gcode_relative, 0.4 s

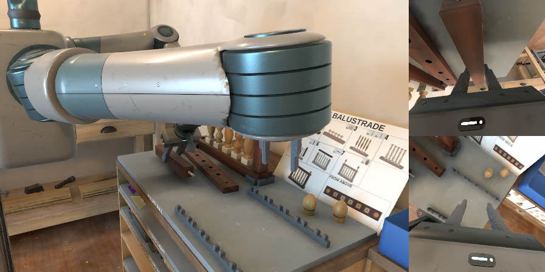R 545 -353 217, 23 11 -97, 43 -90 0, 60. L 484 152 60, 0 64 -77, -100 0 0, 40. Base. Camera 33 -869 497, 48 82 -30, 87 -50 3

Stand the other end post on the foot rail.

T1 G91 G1 X-0.3 Y-0.1 Z0.2
T2 G91 G1 X25.5 Y21.6 Z61.7 A-11.4 B-1.1 C-0.7 S25.7
